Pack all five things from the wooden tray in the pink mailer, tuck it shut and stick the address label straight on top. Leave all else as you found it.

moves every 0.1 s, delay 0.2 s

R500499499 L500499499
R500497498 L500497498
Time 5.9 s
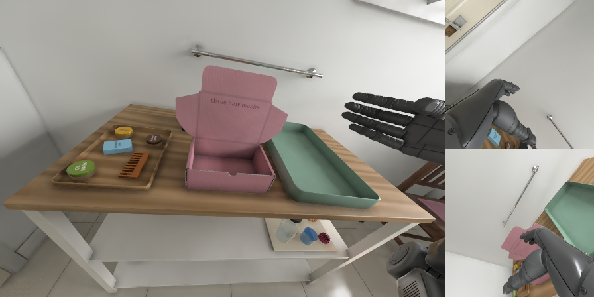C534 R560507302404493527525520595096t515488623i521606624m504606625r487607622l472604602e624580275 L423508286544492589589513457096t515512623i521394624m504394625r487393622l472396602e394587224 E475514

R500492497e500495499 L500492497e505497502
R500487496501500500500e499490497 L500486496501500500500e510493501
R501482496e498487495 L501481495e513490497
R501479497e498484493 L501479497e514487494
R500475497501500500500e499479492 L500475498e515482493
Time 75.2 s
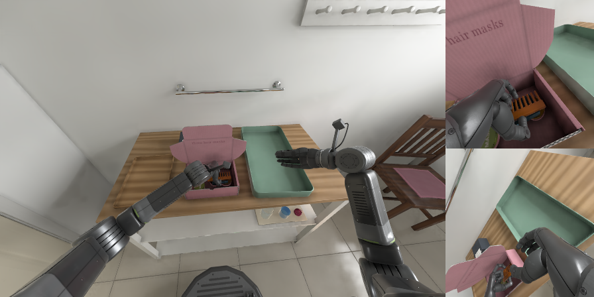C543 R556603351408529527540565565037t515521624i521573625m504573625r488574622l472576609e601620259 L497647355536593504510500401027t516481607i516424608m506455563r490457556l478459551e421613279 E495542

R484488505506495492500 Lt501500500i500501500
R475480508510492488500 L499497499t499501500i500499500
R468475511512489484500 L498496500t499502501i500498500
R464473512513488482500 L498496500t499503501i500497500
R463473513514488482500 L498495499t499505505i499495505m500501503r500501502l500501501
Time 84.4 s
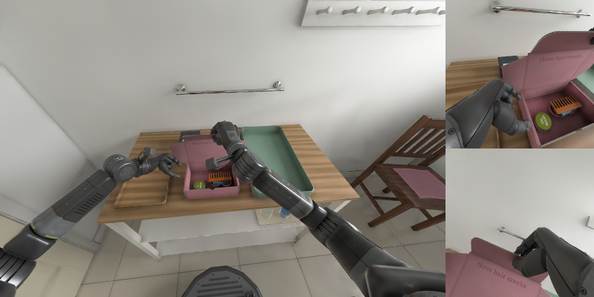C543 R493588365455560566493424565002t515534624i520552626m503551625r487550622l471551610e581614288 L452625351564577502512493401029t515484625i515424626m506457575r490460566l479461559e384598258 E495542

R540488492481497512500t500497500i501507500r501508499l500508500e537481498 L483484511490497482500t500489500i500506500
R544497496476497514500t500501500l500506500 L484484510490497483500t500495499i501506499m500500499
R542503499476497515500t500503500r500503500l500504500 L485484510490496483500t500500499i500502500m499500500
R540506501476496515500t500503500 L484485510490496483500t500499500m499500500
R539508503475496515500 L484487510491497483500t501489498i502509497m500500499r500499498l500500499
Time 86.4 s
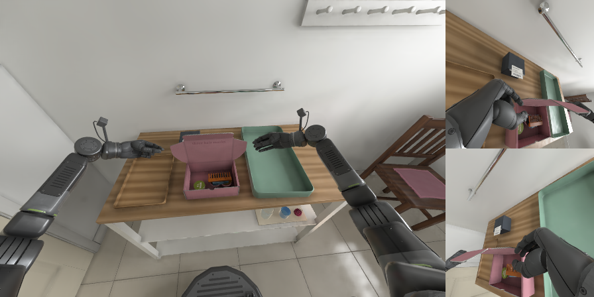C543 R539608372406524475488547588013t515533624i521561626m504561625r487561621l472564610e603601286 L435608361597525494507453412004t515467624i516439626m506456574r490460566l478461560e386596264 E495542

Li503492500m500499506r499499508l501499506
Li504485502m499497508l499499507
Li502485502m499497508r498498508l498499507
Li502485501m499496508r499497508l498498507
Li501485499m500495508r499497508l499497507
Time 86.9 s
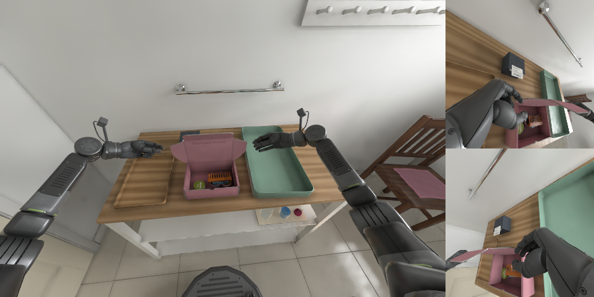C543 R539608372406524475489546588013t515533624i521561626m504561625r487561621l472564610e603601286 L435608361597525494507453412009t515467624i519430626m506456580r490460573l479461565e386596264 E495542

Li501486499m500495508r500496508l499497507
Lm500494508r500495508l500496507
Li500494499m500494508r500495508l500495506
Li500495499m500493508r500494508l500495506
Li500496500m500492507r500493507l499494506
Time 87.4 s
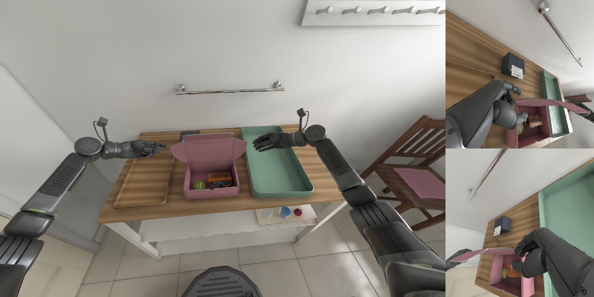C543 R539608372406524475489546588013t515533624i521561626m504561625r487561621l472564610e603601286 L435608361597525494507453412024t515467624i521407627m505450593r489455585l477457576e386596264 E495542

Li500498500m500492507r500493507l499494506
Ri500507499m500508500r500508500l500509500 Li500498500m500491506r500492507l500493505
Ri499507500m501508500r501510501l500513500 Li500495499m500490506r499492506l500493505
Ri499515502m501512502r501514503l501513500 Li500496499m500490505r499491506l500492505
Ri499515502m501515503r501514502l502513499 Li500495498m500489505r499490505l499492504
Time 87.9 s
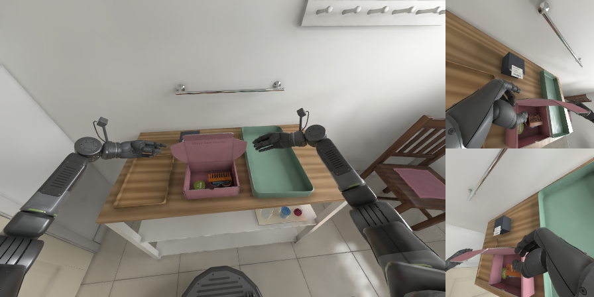C543 R539608372406524475489546588014t515533624i521562625m504562625r487563621l472565610e603601286 L435608361597525494507453412032t515467624i521402626m505438605r488445597l476448586e386596264 E495542

Ri500515501m500515503r500515501l501513498 Lm500489504r500490505l499492504
Ri500515500m500515502r499515500l498512498 Li500498499m500488504r500490504l498491503
Ri500513499m500515501r498515500l497512497 Li500502501m499488503r500489504l498491503
Ri500510499m500515500r498515499l496512496 Lm499488502r499489503l498491502
Ri500507499m500515499r499515498l497512495 Lm500487501r499488502l499490502
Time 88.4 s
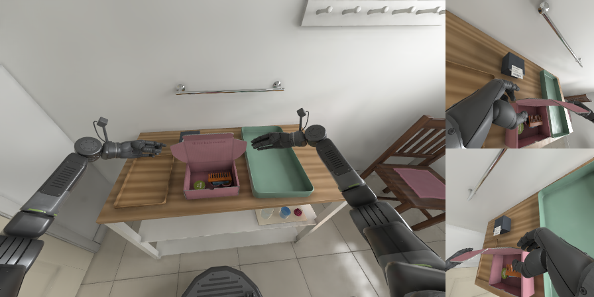C543 R539608372406524475489546588036t515533624i520584627m504584629r488586624l473587608e603601286 L435608361597525494507453412044t515467624i521395624m505420612r488430606l475435593e386596264 E495542

Rm500516498r499515497l497511495 Li500498499m500487501r499488502l499490501
Ri500503500m500515497r499515496l497511494 Li500497499m500487500r499488501l498490501
Ri500503500m500515496r499514495l497510494 Lm500487499r499488500l498490500
Rm500515495r499514494l497508494 Li500500501m500489499r499487499l498490499
Ri500504499m500515494r499514493l498505495 Li500500501m500492500r500489499l498490499
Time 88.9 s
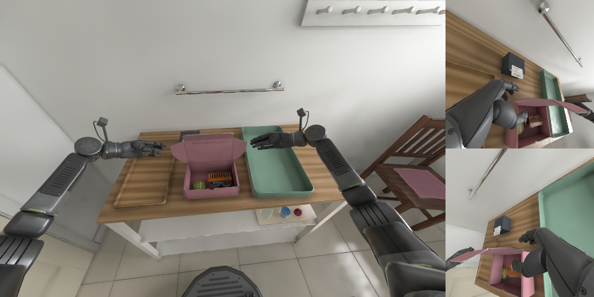C543 R539608372406524475489546588053t515533624i520596626m504606628r486607622l468604602e603601286 L435608361597525494507453412053t515467624i521396625m505402615r486413610l473421596e386596264 E495542

Ri501504499m500515493r499513492l499504496 Lm500494501r500492500l498492499e506507501
Rm500514492r499513491l499504497 Li500499500m500495501r500495501l498494499e514515503
R500499499m500514491r499512490 L501499499i500501500m500495501r500496501l499495500e518519504
Ri500502500m500512492r499510491l498504496 Lm500495500r500496501l499496500e520519505
Rm500508494l498504496 Li500500501m500495500r500496501l500496500e521519506
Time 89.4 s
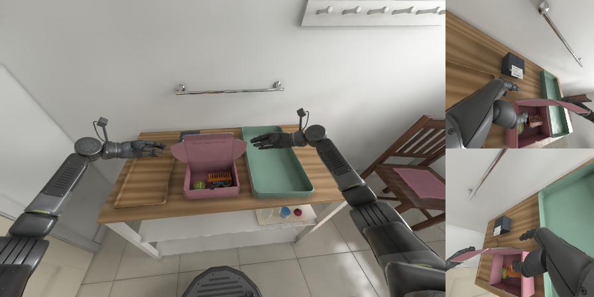C543 R539608372406524475489546588069t515533624i521602625m504632618r484631610l466614596e603601286 L435608361597525494507453412062t515467624i521395624m505386615r486395610l469406595e388599264 E495542

Ri500502499m500506496 Li500501501m500495500r500496501l499496500e522517507
Ri500502499m500504497l499504496 Li500501500m500496500r499495500e523515508
Rm500504497l499503496 Li500499500m500496500r499495500l499497500
Ri500499501m500503498l499503496 Lm500496500r499495500l500496500
Rl499503496 Lm500496500r500496500l500496500
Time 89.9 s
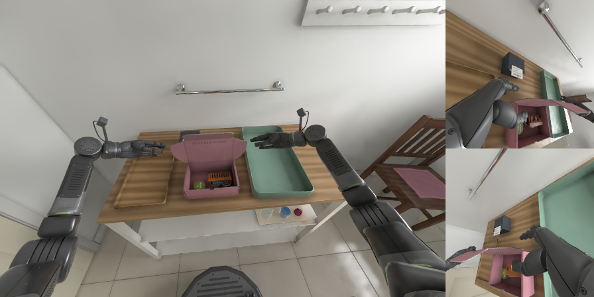C543 R538608372406524475489546588077t515533624i521604625m504646609r483641601l463619591e603601286 L435608361597525494507453412065t515467624i521396625m504379616r486389611l468400595e400609267 E495542

Ri500499500 Lm500496500r500496500l499496499
Ri500502499 Lm500496499r500495500l499496499
R499499499l499503496 L500499500m500495499r500495499l499496499
R494499502i500499501 L505499504m500495499r500495499l499497499
R486499506l499503496 L513499509m500496499r500495499l499497499
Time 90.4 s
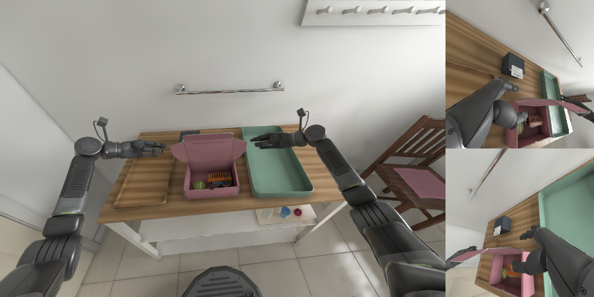C543 R539608372406524475489546588079t515533624i521604624m504650606r483641601l463622588e603601286 L435608361597525494507453412068t515467624i521396625m504372615r485380611l466393594e400609268 E495542

R474499508i500499501l499503496 L523499513m500496499r500496499l499496499
R465499506i500502499 L531498514501500500500m500496499r499495499l499497499
R462499502l499503496 L537499510m500496499r499495498l499497498
R464499498l499502497 L537498505m500496498r499495498l499496498
R464498495l499501498 L536498502m500496498r500495497
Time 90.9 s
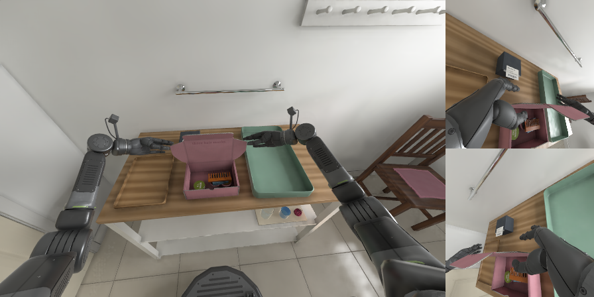C543 R528608375406524475488546588079t515533624i521603625m504650606r483641601l462624585e597602290 L443608367597525494506454412072t515467624i521396625m504364614r484373609l465387592e405609272 E495542

R465498495501501500500i500504499l500499501 L534498502500499500500m500496498r500495497l499497498
R474499498500507500500l501498503 L525499503500494499500m500496499r500496497l499496497e516510499
R484500501499513500500 L515499504500487499500m500496498r500496498
R493499502499517501500 L508499503499483499500m500496498r500497498l499497498
R497499502500518501500l499501498 L504498502499482499500m500495496r500497498l499497497
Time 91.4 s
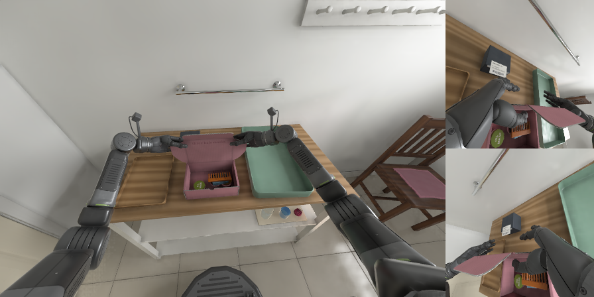C543 R510608374405524478492546588079t515533624i521605625m504650606r483641601l461625583e590605292 L461608369597524497509454412075t515467624i521396625m504358611r484365605l463382589e413613274 E495542

R498499500500519501500l498503496 L502499500500482498500r499496497l499497497
R498498498499519502500e501510489 L502499498500482498500m500497497l499496495
R498499496499519502500l498503496 L502499497499481498500l499497496
R499499495499519502500l498503496 L502499496499481498500
R499499494499519502500l499503495 L502499495500481497500l500501501
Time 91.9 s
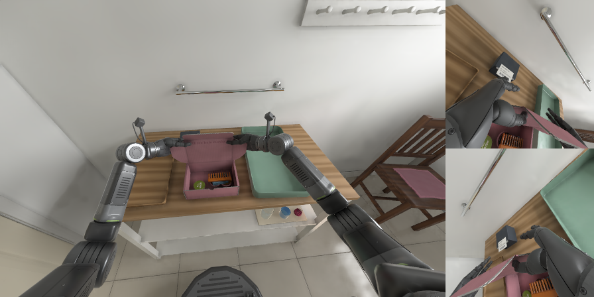C543 R509608376403523510520547586080t514532624i521606624m504650606r483641601l461626582e592609287 L462608372593523528536453419079t515468624i521396625m504352607r483358601l461376584e417620267 E495542

R498499495499519502500 L502499495500481497500l501504505e518512487
R497499495499519503500l500502496 L503498495500481498500e515509489
R496499494500519503500 L504498495500481498500e515507492
R494499494500519503500 L506499495500481497500e518507494
R492499494499519503500l501497505 L509499495500481496500e521507496
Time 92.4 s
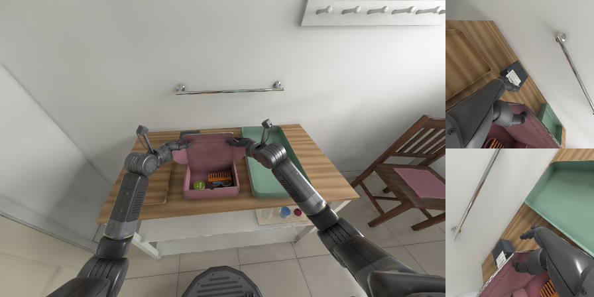C543 R509607376411520541546549574080t514532624i521606624m504650606r483641601l459629577e584619280 L462607371579520558559451436080t514468624i521396625m504351606r483358601l462377585e425626261 E495542

R488500494499519504500l500497505e464513493 L513499496500481496500e526506498
R485500493500519504500l499497505e468507497 L517499496501482496500l500498498e527504500
R483499492502515504500e472506495 L519499496502486496500l499498497e520502499
R484500492503509504500l499499500e477506493 L518500496504491497500l499497497e510501499
R489501495l500501499 L511501497e503501499
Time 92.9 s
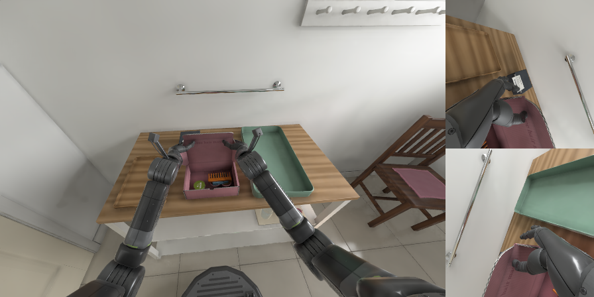C543 R506607374427516566563552558080t515533624i521606624m504650606r483641601l461626582e567626276 L466607370559516579573448456079t515467624i521396625m504351606r483358601l462378586e436629259 E495542

Rl501500499 L505500498501499499500l499501501e501501500
R497500499500500500500i498495502l503498502 Li498501500l500504504
R497500499i497493502 Li497502501
Ri496493502l503496505 Li496504501l501505505
Ri495491503 Li496505501l501503504
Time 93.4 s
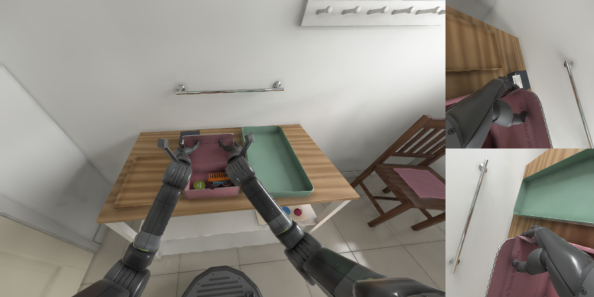C543 R502606372434511575567553552081t515533624i522609623m504650606r483641601l461624583e562627274 L470606369550510586576447462081t515467624i522393624m504351606r483358601l461376584e438630258 E495542

Ri496492502l500497504 Li496507502l501502503
Rl499497504
Ri498494502l497498503
Ri499494502l496501499
Ri500494502l496505494
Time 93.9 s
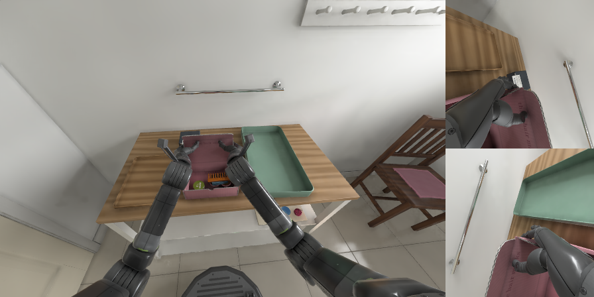C543 R502606372435511575568552552079t515533624i520604625m504650606r483641601l463620589e562628274 L470606369550510586576448462080t515467624i520394624m504351606r483358601l462380589e438630258 E495542

R496500499499500501500i501493502l499503496
R496502496501500501500 L504503497501500499500
R497504490506500501500 L504506490506500500500
R497508483511499502500i498502499l503501498 L505510483511500500500
R497511478514499502500i497505498l505502497 L505513479514500500500
